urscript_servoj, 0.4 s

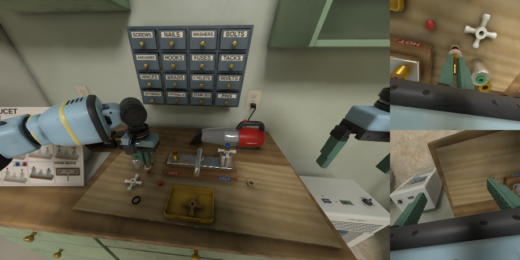R joints 140 58 -88 109 -68 108 -126, 425 -302 244, -1 0 -100, 0 100 0, 110. L joints 121 45 -94 99 95 -91 53, 518 239 85, 0 1 -100, 1 100 1, 8. Torso joints 432. Base. Head 7 32. Camera 189 11 454, 84 11 -54, 12 -99 0
servoj([2.4448, 1.0187, -1.5347, 1.8998, -1.1849, 1.8913, -2.1960]) # right
rq_move(0) # right
servoj([2.1170, 0.7865, -1.6414, 1.7236, 1.6581, -1.5849, 0.9286]) # left
rq_move(237) # left
set_torso([0.432])
set_base([0.000, 0.000, 0.0000])
set_head([0.1248, 0.5669])

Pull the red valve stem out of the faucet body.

servoj([2.0993, 0.7878, -1.6456, 1.7269, 1.6429, -1.5702, 0.9301]) # left
rq_move(254) # left
